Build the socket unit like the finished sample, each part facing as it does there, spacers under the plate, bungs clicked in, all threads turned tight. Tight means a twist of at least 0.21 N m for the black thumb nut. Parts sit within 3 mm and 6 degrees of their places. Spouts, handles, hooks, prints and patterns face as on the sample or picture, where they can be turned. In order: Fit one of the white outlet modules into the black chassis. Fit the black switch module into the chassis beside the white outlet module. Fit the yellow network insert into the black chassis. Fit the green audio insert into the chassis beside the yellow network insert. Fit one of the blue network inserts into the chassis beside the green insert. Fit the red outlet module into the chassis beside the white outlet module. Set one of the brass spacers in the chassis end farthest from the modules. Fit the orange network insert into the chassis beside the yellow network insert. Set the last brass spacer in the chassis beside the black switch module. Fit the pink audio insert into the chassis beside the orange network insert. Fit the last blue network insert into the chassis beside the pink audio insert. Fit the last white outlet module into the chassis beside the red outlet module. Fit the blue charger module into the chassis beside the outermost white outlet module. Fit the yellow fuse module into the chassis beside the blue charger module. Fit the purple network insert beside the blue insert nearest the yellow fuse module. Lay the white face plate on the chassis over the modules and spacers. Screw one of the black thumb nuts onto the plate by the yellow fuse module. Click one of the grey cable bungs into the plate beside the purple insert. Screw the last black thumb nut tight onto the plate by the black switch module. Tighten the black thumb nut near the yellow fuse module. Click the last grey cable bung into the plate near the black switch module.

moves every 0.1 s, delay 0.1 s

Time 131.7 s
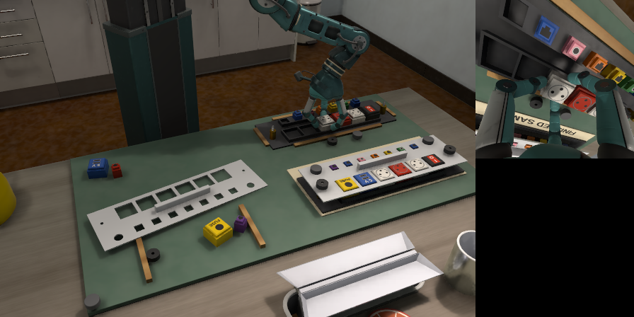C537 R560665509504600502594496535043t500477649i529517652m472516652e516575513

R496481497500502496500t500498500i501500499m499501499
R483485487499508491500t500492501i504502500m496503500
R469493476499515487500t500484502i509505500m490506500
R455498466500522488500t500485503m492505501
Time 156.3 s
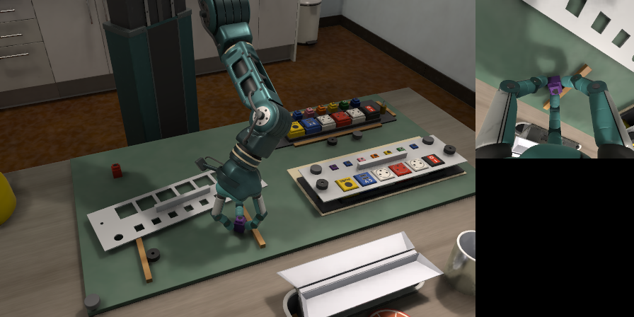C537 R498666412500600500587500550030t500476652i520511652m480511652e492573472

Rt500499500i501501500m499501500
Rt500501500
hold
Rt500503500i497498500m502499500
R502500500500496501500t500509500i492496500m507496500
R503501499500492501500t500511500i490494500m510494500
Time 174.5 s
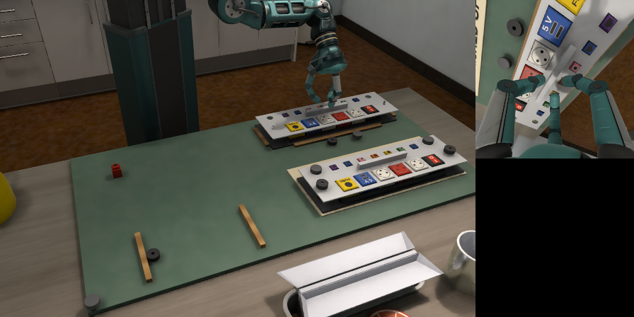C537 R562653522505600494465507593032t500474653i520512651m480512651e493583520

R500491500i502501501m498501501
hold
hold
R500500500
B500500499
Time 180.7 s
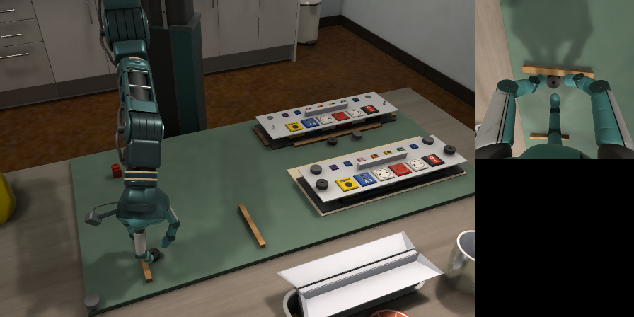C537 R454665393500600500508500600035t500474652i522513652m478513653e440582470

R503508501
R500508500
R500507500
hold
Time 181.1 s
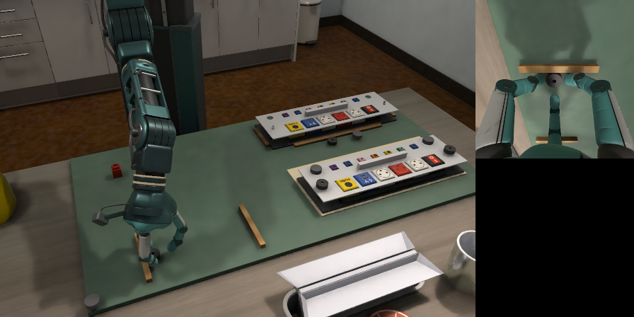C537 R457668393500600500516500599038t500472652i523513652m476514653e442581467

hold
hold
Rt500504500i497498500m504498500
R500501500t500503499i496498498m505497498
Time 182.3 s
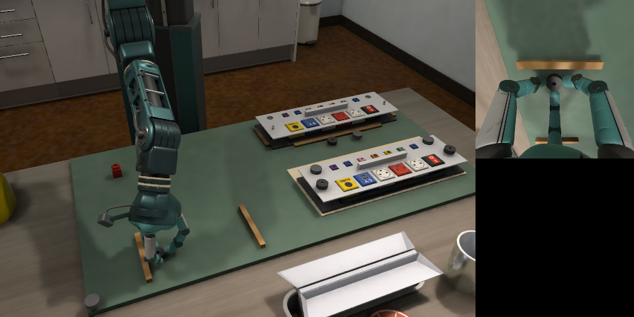C537 R459669394500600500516500599025t500477652i519511652m486508650e443581467

R500500500t500503499i497498499m498501501
Rt500502499
Ri498499499
Rt500501500i499499500m501500500
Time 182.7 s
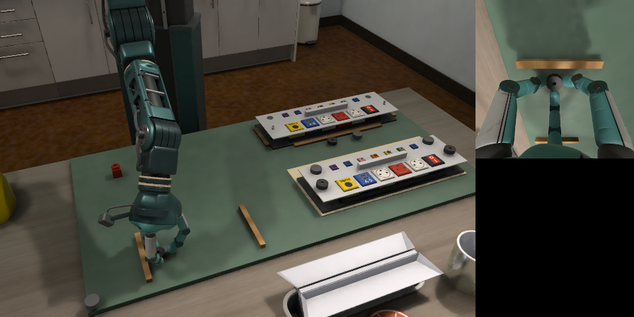C537 R459669394500600500516500599026t500477652i520511652m485509651e443581467

Rt500499500i500500499
Ri501500500m500500499
Rt500498500i501501500m498501500
Rm498501500
hold
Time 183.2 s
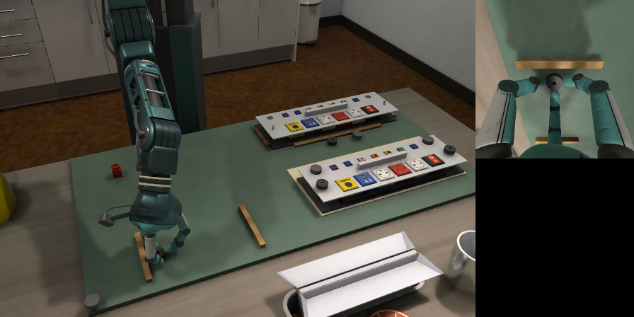C537 R459669394500600500516500599029t500475652i521512652m484509650e443581467

R498500499m498501500
R496501498i501501500m496502501
R495501498m495503502
R496501498
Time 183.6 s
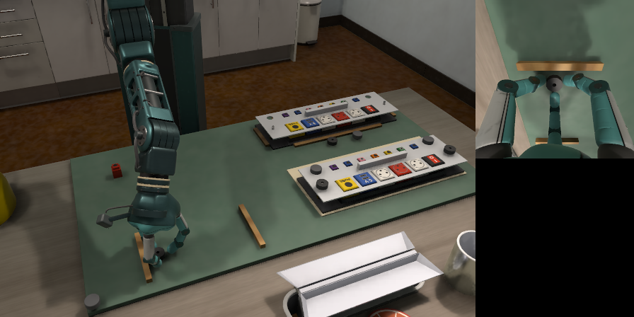C537 R458669393500600500516500599031t500474652i522512652m481511651e442581467

R497500499m497502501
hold
R500500500
hold
Ri501500500
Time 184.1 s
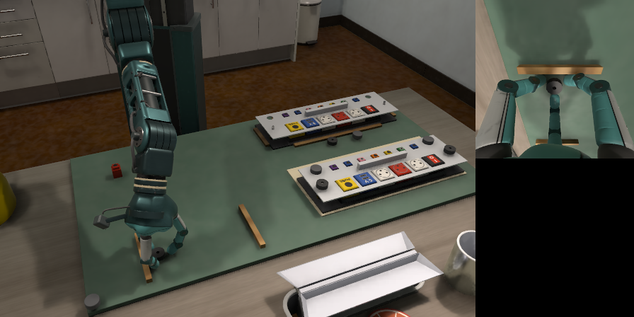C537 R457669393500600500516500599035t500474652i522513652m478513652e442581466

Rt500503500i498499500m502499500
Rt500505500i496498500m503498500
Rt500505500
Rt500505500i496498500m504498500
Ri496498500m504498500
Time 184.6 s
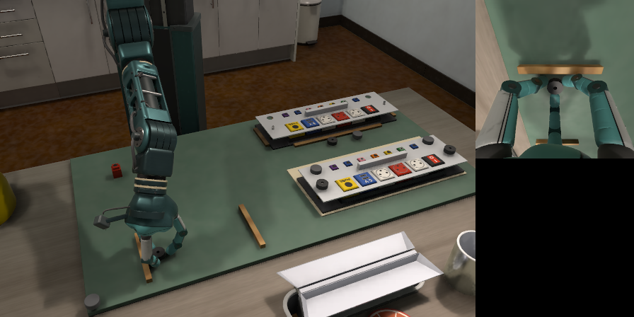C537 R457669393500600500516500599027t500479652i519511652m480511652e442581466

Rt500501500i499500500m501499500
Rt500504498i494497497m505497498
Rt500509496i489494494m510494495
Rt500511495i486492493m513493493
R500498500t500511495i486492493m513493493
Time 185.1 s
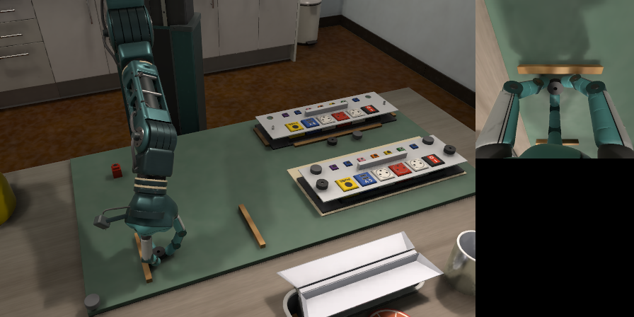C537 R457669393500600500516500599022t500481652i517510652m483510652e442581466

R500490500i485491492
R502480503500499499500t500511495
R509468514500494499500
R517462528500488500500
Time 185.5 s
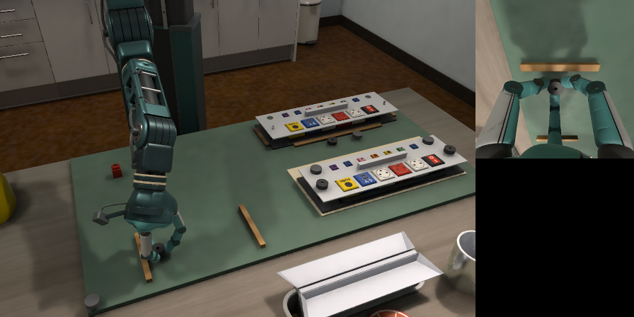C537 R457665393500600500516500599021t500482652i517510652m484509651e441582469

R526471544500481500500t500512494i483490491m514492492
R533485555501476500500t500514493i481489489m516491491
R537495561501473500500
R538499561500473500500m516491491
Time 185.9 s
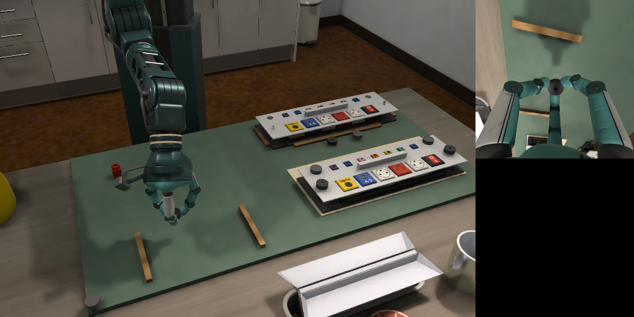C537 R467654409500600500492500600021t500482652i517510652m484509651e437585485

R538501562500473499500
R537501561500473499500
R538501562500472499500
R538501562500473500500
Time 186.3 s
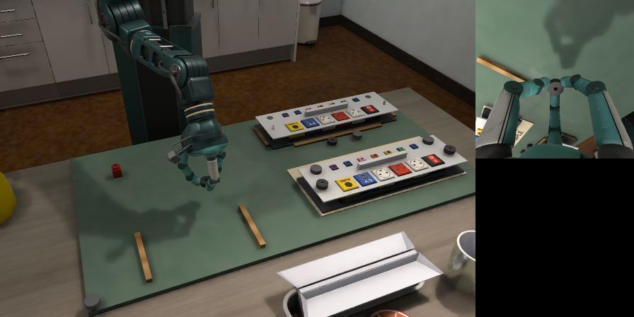C537 R482653433500600499456501590021t500482651i517510652m484509651e429585497

R538501562500473500500
R538501561501473500500
R538501562501473499500
R538501561501473499500
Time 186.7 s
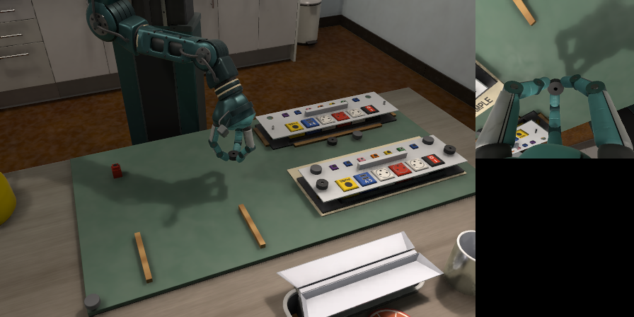C537 R498653458500600498425501567021t500482651i517510652m484509651e425585496

R538501562500472500500
R538500561500473500500
R535501558501475500500
R531501551501478500500
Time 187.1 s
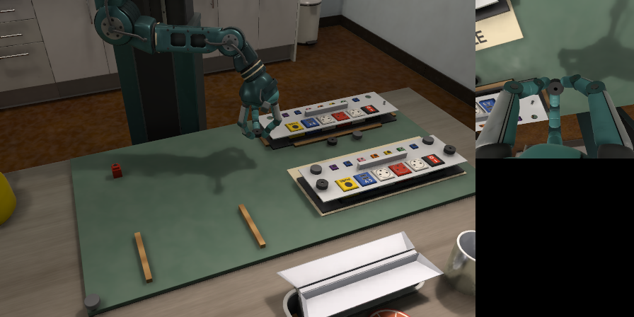C537 R513653482500600497406501534021t500482651i517510652m484509651e431585492

R522503536501485500500
R513504520501491500500
R505504508
hold
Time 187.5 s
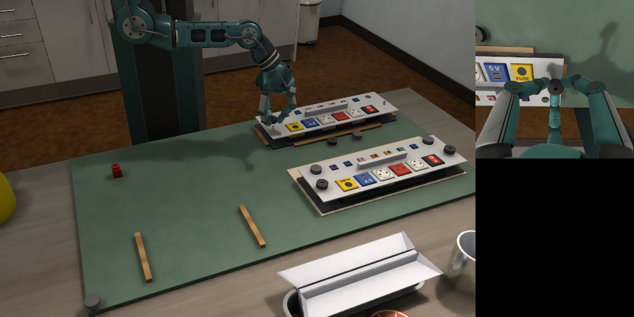C537 R522655497500600497401501512021t500482651i517510652m484509651e440585493

hold
hold
hold
R501503500
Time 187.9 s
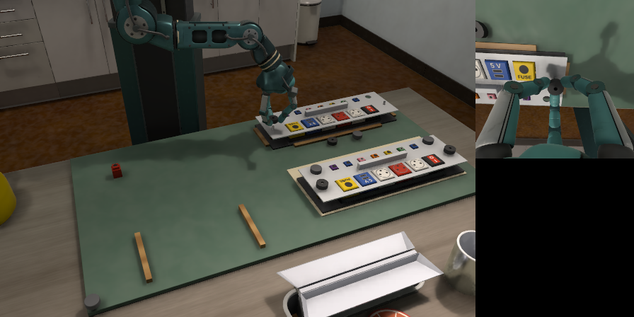C537 R523655498501600498401501511021t500482651i517510652m484509651e440585493

R501506501
R501506501
R500504501
R500503500
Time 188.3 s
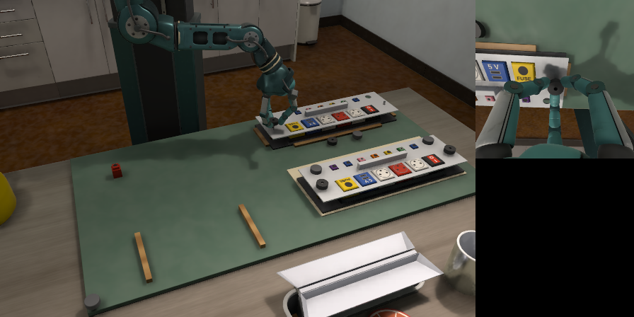C537 R523657498501600498401501511021t500482651i517510652m484509651e441585493

R500504500
R500505500
R500506500i481488488m516492491
R500507500i481488489m516492491
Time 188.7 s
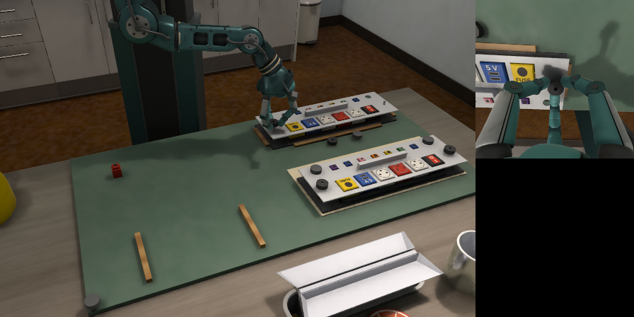C537 R523658498501600498401501511021t500482651i517510651m484509651e441585493

R500505500i481488489m516492492
Ri481488489m516492491
R500501501i481488489m516492492
Ri481488489m516493492
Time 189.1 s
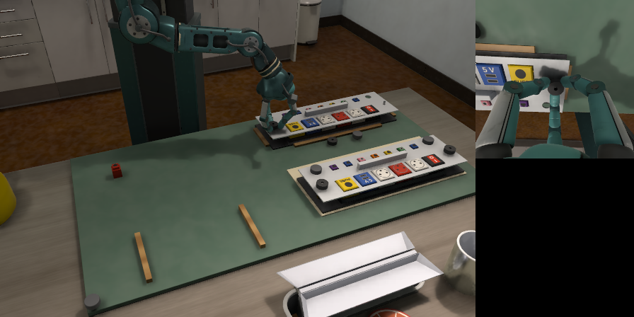C537 R523660498501600498401501511020t500483651i517510651m484509651e442585493

Ri481488489m516493492
R500501501500503500500i482488489m516493492
R500501501501517500500t500512494i482489490m515493493
R500501501501532500500i483489490m515494493
R499501501501543500500i483489490m514494493
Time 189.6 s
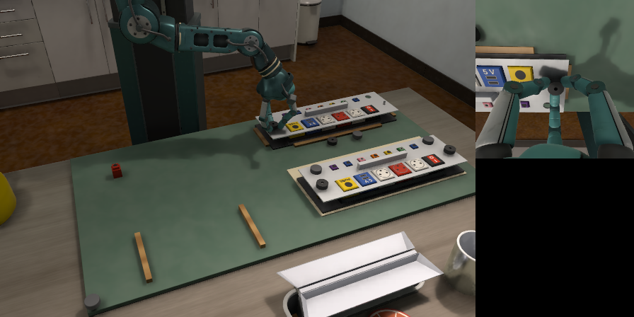C537 R523660498501600498402501519021t500483651i517510651m484509651e442585494

R499501501501552500500i483489490m514494493
R499501501501558499500i483489490m514494493
R499501501500562499500i484489491m514495494
R499501501500562500500i484489491m513495494
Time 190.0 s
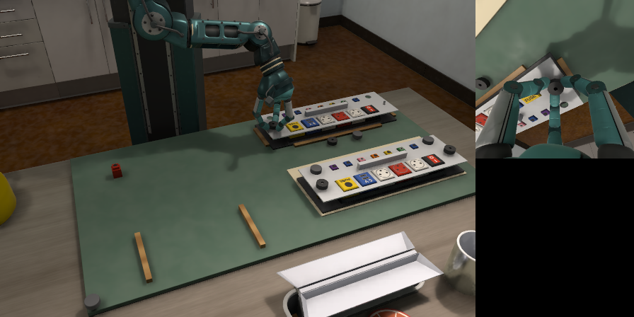C537 R523660498500600500436500577021t500482651i517510651m484509651e450584496

R499501501501562500500i484489491m514495494
R499501501501561501500i484489491m514495494
R500500502501561501500i484489491m514495494
R500500502500561501500i484489490m514494493
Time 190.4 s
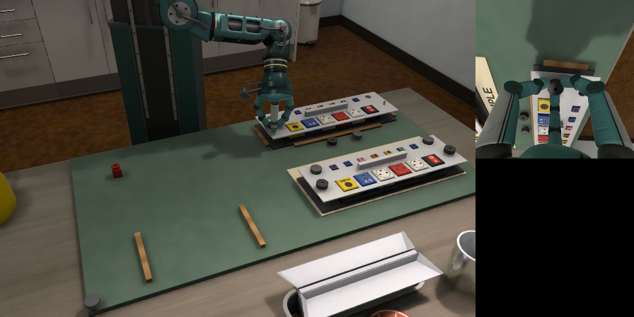C537 R523660498501600500516500599021t500482651i517510651m484509651e465579500

R500501502500562501500t501512494i484489490m514495493
R501500502500562501500i484489491m514494493
R501500502501562500500i484489491m514494493
R501500501501562500500i485489491m514494493
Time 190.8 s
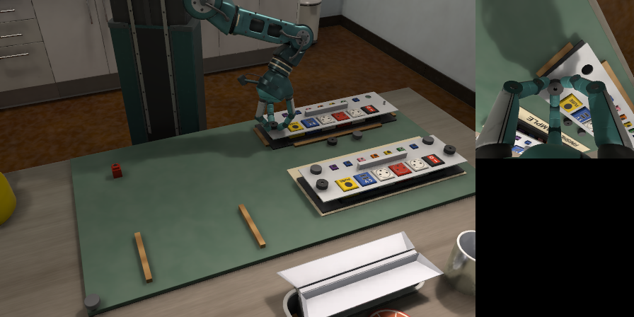C537 R522660498501600500585500553021t500482651i517510651m484509651e479572499

R501500501501561500500i485489491m514494493
R501500501500561500500i485489491m514494493
R502500501500562500500t501512495i484489491m514494493
R502501501501562500500t501512495i484489491m514494493
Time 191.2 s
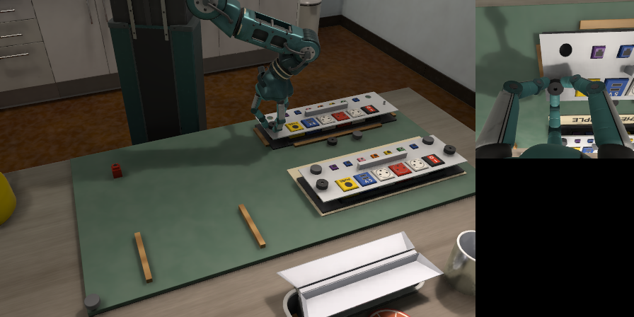C537 R522660498500600499596499471021t500482651i517510651m484509651e481572493

R502500500501562499500t501512495i485489491m514494493
R502500500501561499500i485489491m514494493
R501501500500561499500t501512494i485489491m514494493
R501501500500561499500t501512494i485489491m514494493
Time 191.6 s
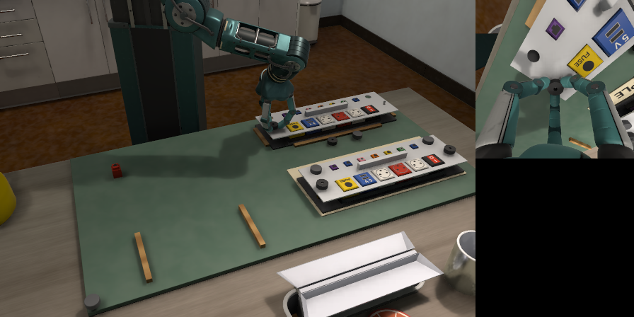C537 R522660498499600499541500409021t500482652i517510651m484509651e469578489

R501501499500561499500t501512494i485489491m514494493
R501501499500561499500t501511495i485489491m514494493
R500501499500562499500t501512495i484489491m514494493
R500501499500559499500t501512495i484489491m514494493
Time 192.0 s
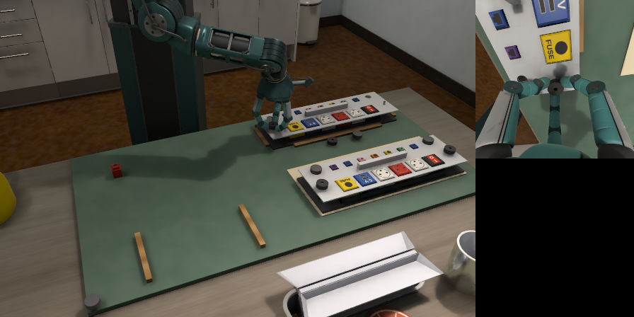C537 R523660498499600500458499409021t500482651i517510651m484509651e453583490

R500501499500553499500t501512495i484489491m514494493
R499501499499547500500t501512494i484489491m514494493
R500500500499536499500t501512494i484489491m514494493
R500500500500520499500t501512494i484489491m514494493
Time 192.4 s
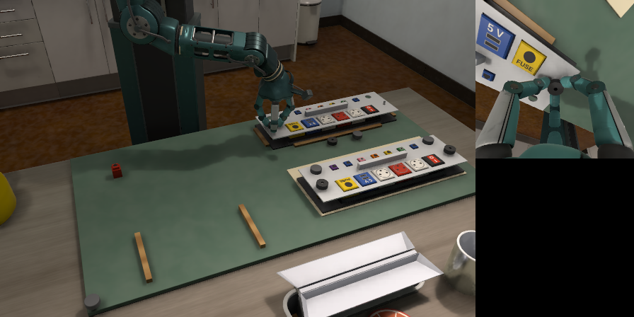C537 R523660498499600500407499463021t500482652i517510651m484509651e443585492

Rt501511495i484489491m514494493
Rt501511495i484488491m514494493
Ri484488490m514494493
Rt500506497i491493495m508497496
R499498500t500501500i499499500m501500500
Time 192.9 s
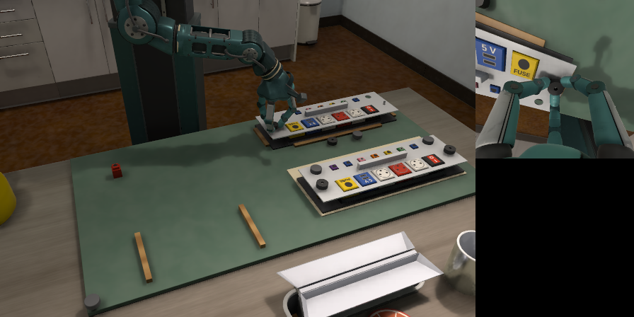C537 R523660498500600501402500480021t500482651i517510651m484509651e442585493

R499498499499492501500t500499500i501500500m499500500
R499498499499477501500t500499500i501501500m499501500
R499499500500464500500t500499499i501501499m498501499
R500499500501455500500t500498499i502501499
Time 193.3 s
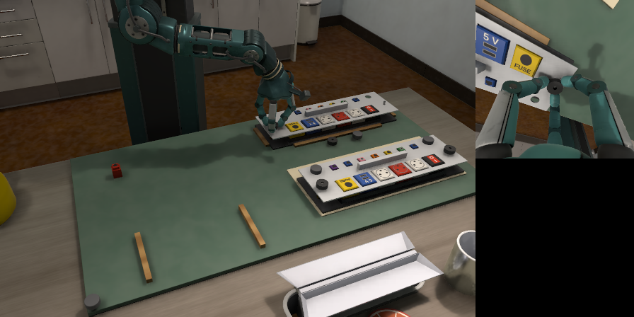C537 R522659498499600499408499461026t500480652i519511652m482511652e442585492

R501500500501447500500t500494499i505503500m495503500
R501500499500441500500t500493500i506503501m495503501
R501500500500439500500i504502501
R501499500500439500500t500498501i501501501m498501501
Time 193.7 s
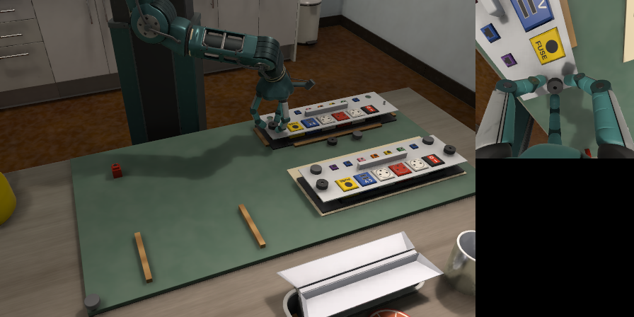C537 R522660498500600499459499409037t500473651i524514652m477513651e451584490

R501499500501439500500
R500500499500438500500
R500500500500438501500
R500500500500439501500
